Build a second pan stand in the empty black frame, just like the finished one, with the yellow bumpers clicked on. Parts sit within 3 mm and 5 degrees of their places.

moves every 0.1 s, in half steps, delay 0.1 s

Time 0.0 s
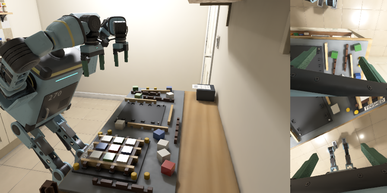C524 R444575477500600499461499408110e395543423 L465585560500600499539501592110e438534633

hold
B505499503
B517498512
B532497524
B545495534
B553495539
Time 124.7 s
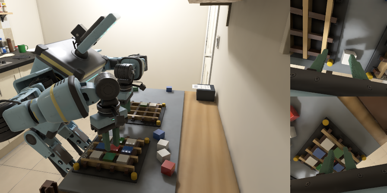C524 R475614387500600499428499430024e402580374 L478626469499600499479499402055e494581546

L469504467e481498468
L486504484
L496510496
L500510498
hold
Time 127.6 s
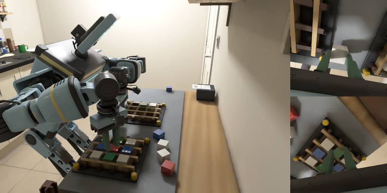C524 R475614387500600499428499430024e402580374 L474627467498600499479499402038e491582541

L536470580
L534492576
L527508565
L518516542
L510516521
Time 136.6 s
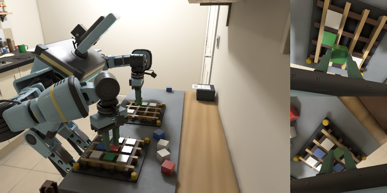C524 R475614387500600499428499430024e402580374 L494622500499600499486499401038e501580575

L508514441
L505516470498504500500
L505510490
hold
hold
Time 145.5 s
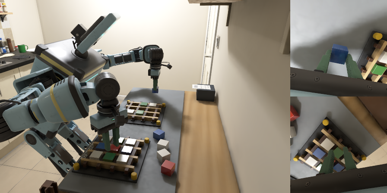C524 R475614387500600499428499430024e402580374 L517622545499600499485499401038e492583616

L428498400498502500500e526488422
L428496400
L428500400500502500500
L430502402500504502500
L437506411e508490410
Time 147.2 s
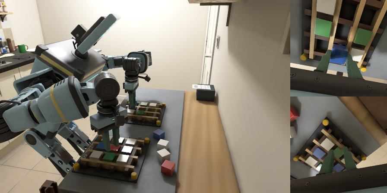C524 R475614387500600499428499430024e402580374 L485626501499600499481499402038e501581576

L500510500
L500510500
L500510500
L500510500
L500510500
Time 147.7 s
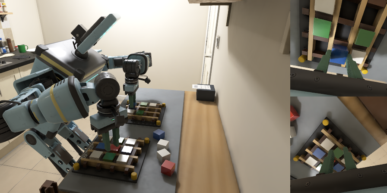C524 R475614387500600499428499430024e402580374 L485629501499600499481499402038e501583576

L500510500
L500510500
L500510500
L500510500
L500510500
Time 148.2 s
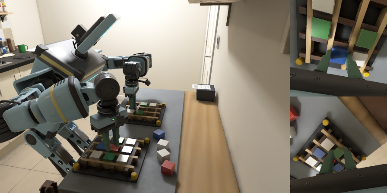C524 R475614387500600499428499430024e402580374 L485632501499600499481499402038e501584576

hold
hold
R508502503500502500500 L500502500500500500510
R519506508500504500503 L500500500500500500505
R544514517500508500500
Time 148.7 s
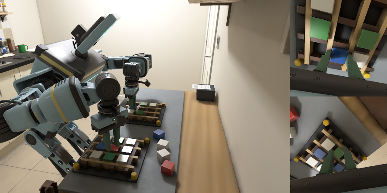C524 R476614388500600499428499431024e403580374 L485633501499600499481499402046e501585576

R572522526500512500518 L500500500
R593530534500514500500 L502488500
R606534540500514500515 L502476500
R612536542500512500500e600494541 L500468500
R610536540500512500500e597496549 L501470506
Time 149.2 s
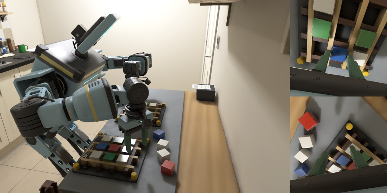C524 R498621396499600499420499440056e421579379 L485630501499600499481499402043e501584576

R599532537500514498500e589502550 L507478527500496500500
R585528531500514498500e577508548 L511486551500494500500
R558516520500510498500e551504534 L518484580500494500500
R529512511500506500500 L523484603500492500500
L528482618500492500500
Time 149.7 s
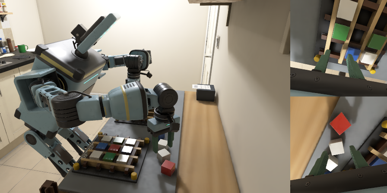C524 R519628404499600500414499449056e443580392 L489624514499600499485499401043e501581586

R502502500 L527482622502492502500e469496625
L527482622502492502500
R500500500 L527480620500492500500
L527480622500492500500
L527482622502492502500
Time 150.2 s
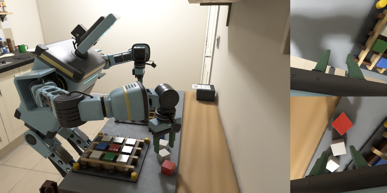C524 R520629404499600500414499449056e444580393 L496618550499600498493498400043e487582625

L529482620502492500500
L528482618502492500500e429504581
L525482607502492500500e433500565
L521486589502492500500e445500548
L514490558500494500500
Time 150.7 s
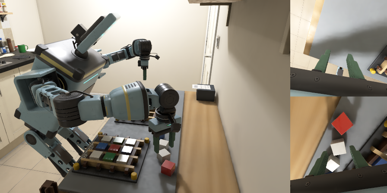C524 R520629404500600499414499449056e444580393 L502614578499600498500498400043e472583643

L509494529
L505498511
hold
hold
hold
R500510500
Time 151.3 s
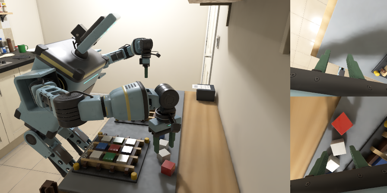C524 R520629404499600499414499449056e444580393 L504613584499600498502498400043e467584647

R500520500
R500528500
R500526500
R500520500
R500512500
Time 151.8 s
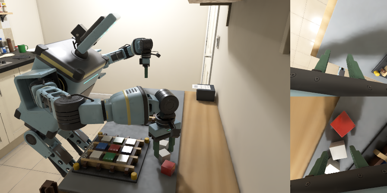C524 R520634404499600499414499449056e444582392 L504613584499600498502498400043e467584647

hold
hold
R500500500500500500460
R500500500500500500460
R500500500500500500460
R500500500500500500460
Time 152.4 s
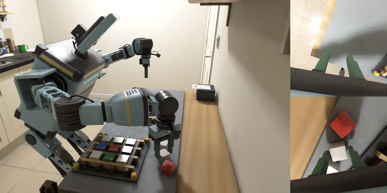C524 R520635404499600499414499449041e444583392 L504613584499600498502498400043e467584647

hold
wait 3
R500486500
R500468502
R497450514500504500500
R491444531500510500500
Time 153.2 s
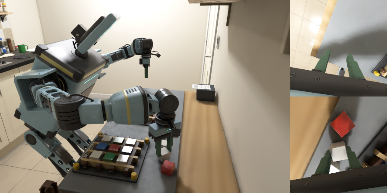C524 R520632404499600500414499449038e444582392 L504613584499600498502498400043e467584647

R481454562500516500500
R474468592500520500500e500478504
R468486613500522500500e507482509
R465494623502522502500e513488513
R463500625502522502500e518492518
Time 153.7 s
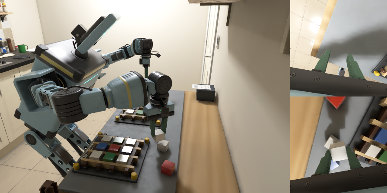C524 R515622423500600499407500462038e444576393 L504613584499600498502499400043e467584647

R462500627502524500500e527490527
R462500627500524500500e531486533
R464498627500522500500
R464500627502522502500
R465500625502524502500
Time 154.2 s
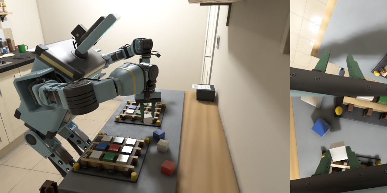C524 R505622457500600499402500482038e452573402 L504613584499600498502499400043e467584647

R465500625500524500500
R465500625500522500500
R462500627502522500500e541478585
R463500625502524500500
R468504611500524500500
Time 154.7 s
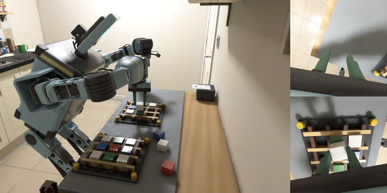C524 R495622491499600499400499504038e464569421 L504613584499600499502499400043e467584647

R474512594500520500500
R483516561502516500500
R491516529502510500500
R497510510
hold
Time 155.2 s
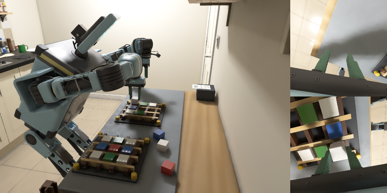C524 R488626512500600500402500520038e470568438 L504613584499600498502499400043e467584647

hold
hold
hold
R500504500498500498500
R500508500
R500508500
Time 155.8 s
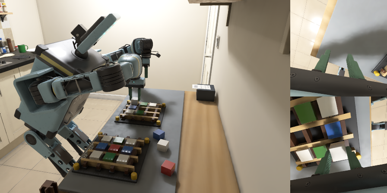C524 R488627512500600499402501520038e470568438 L504613584499600498502498400043e467584647

R500508500
R500510500
R500510500
R500510500
R500510500
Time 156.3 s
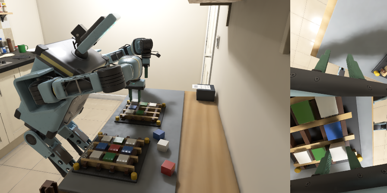C524 R489629512501600499402501520038e470569438 L504613584499600498502498400043e467584647

R500510500
R500510500
R500510500
R500510500
R500510500
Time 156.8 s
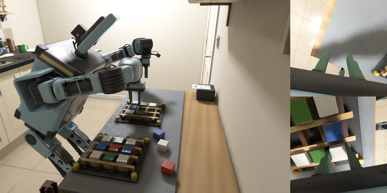C524 R489632512501600499402501520038e470571438 L504613584499600498502498400043e467584647

R500508500
hold
hold
R500500500500500500510
R500498500500500500505
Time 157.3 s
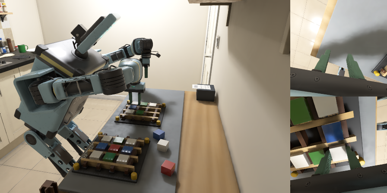C524 R489633512501600499402501520040e471572438 L504613584499600498502498400043e467584647

R500488500
R500476500
R500470498
R503472492500502500500
R511482477500508500500
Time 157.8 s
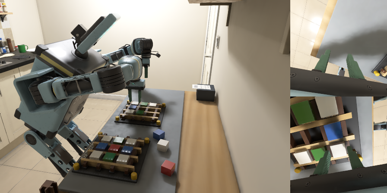C524 R489628512501600499402501520043e470570438 L504613584499600498502498400043e467584647

R519492456500514500500
R528500427500518500503
R536500405500520500507e475500431
R541500396500520502500e469498428
R543500394500520500505
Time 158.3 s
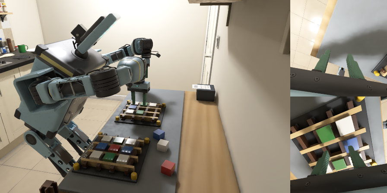C524 R496627494500600499406501534050e466569426 L504613584499600498502498400043e467584647

R544502392500522500500
R544500390498522500500
R544500392498520500500
R544500392500520500500
R544500392500522502500
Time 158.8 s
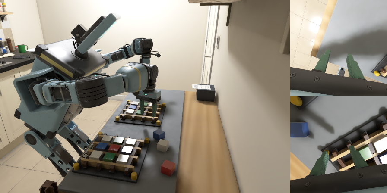C524 R507627465500600499415500552055e458571409 L504613584499600498502498400043e467584647

R541500396498522502500
R536500409498520500500e482498480
R530502427500518500500
R519502456500512500500
R508506479498506500500
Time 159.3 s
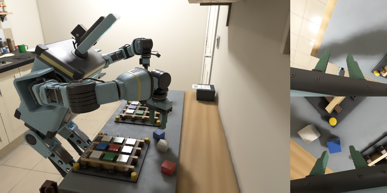C524 R517627441498600499426499567055e452573402 L504613584499600498502498400043e467584647

R503508494
R500510500
hold
R500502500
hold
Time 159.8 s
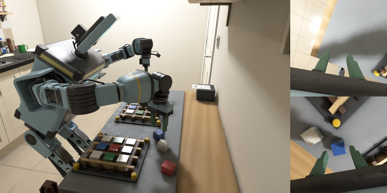C524 R518629440499600499427500568055e452574401 L504613584499600498502498400043e467584647

hold
R500510500
R502520500500500498500
R502526500
R500526500
R500520500
R500512500
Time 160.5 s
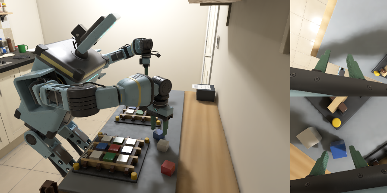C524 R518634440499600499427501568055e452577401 L504613584499600498502498400043e467584647

hold
R500502500
R500500500500500500460
R500500500500500500460
R500500500500500500460
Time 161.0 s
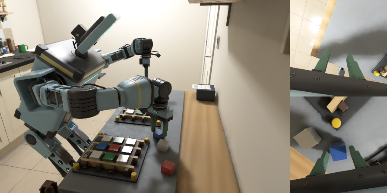C524 R518635440499600499427501568046e452577401 L504613584499600498502498400043e467584647

R500500500500500500490
R500500500500500500490
R500500500500500500490
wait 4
R499484506500498500500
R499468514500494500500
R496452538500486500500
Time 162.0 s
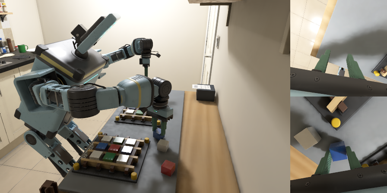C524 R518633441500600499426501567038e452577401 L504613584499600498502499400043e467584647

R491446563500478500500
R489452587500474500500
R487470603500474500500
R486486609500474500500e532480554
R486494609500474500500
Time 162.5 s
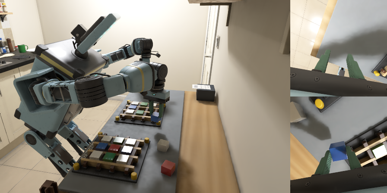C524 R515622461500600498414501550038e457571409 L504613584499600499502499400043e467584647

R489498607500474500500
R489502605500472500500
R490508595500474500500
R490512579502476500500
R492516551502482498500
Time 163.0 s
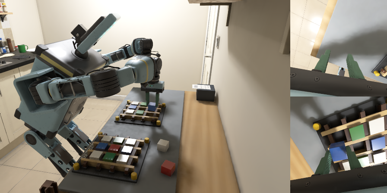C524 R512623489500600498404501528038e466569426 L504613584499600498502499400043e467584647

R497516526500488498500
R499510510
hold
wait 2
R500500498
R500504498500500502500
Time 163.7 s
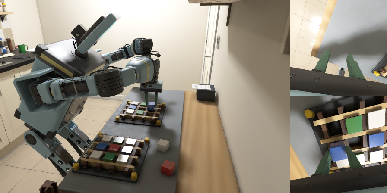C524 R511626494501600498402501520038e468571431 L504613584499600498502498400043e467584647

R500508500
R500510500
R500508500
R500508500
R500510500
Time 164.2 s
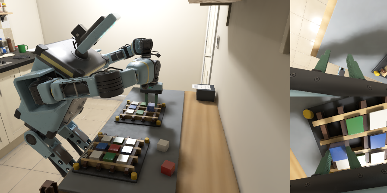C524 R511628494500600498402501520038e469572431 L504613584499600498502498400043e467584647

R500512500
R500510500
R500510500
R500510500
R500512500
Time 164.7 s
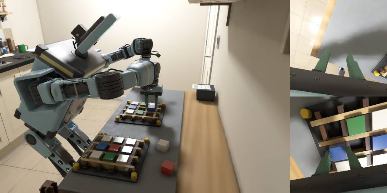C524 R511631494500600498402501520038e469573431 L504613584499600498502498400043e467584647

R500510500
R500510500
R500508500
hold
hold
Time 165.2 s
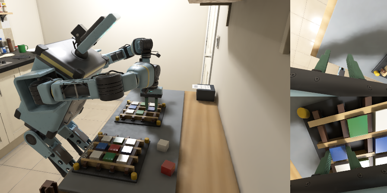C524 R511633494500600498402501520038e469575431 L504613584499600498502498400043e467584647

R500500500500500500510
R500498500500500500505
R500488500
R500474498
R500468498
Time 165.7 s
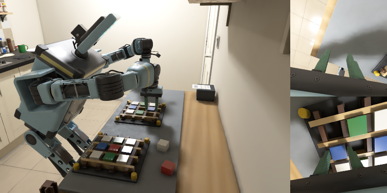C524 R511632494500600498402501520043e469575431 L504613584499600498502498400043e467584647

R501472492
R505484472500504500500
R508494445500508500500e482492460
R512500411500510500503e474496441
R514500385500510500507e466504426
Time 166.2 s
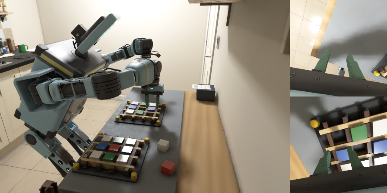C524 R512627486500600498403501524043e467572426 L504613584499600498502498400043e467584647

R516500371500510500500e460506423
R516500369500510500505
R516500369500510500500
R516500369500510500500
R516500369500512500500
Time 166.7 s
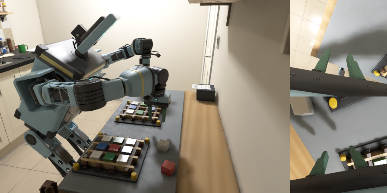C524 R517627451500600499406500533055e456573407 L504613584499600498502498400043e467584647

R516500373500512500500
R514500389500510502500e475504473
R512500409498508502500e484500484
R508504445498506500500e491500491
R505508474
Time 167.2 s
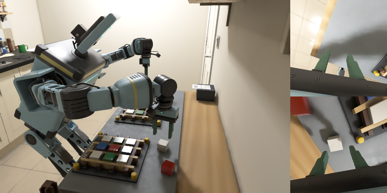C524 R520627422499600499409499542055e449575397 L504613584499600498502498400043e467584647

R503508492
R500510498
hold
hold
hold
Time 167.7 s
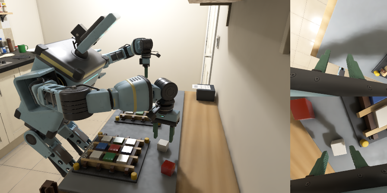C524 R521629420499600499409500542055e448576397 L504613584499600498502498400043e467583647

R500510502
R500522502
R500528500
R500526500
R500518500
R500512500500502500500
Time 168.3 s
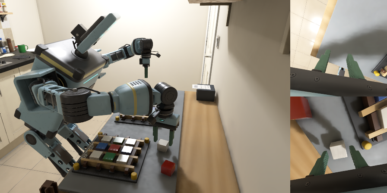C524 R521634420499600499409500542055e448579396 L504613584499600498502498400043e467583647

hold
R500502500
R500500500500500498460
R500500500500500498460
R500500500500500500460
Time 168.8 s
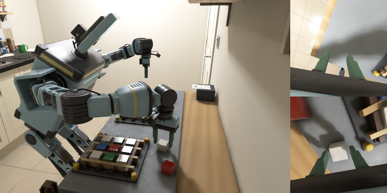C524 R521635420500600499410500543051e448579396 L504613584499600498502498400043e467583647

R500500500500500500462
hold
hold
R499484506500498500500
R496468518
R491452545500494500500
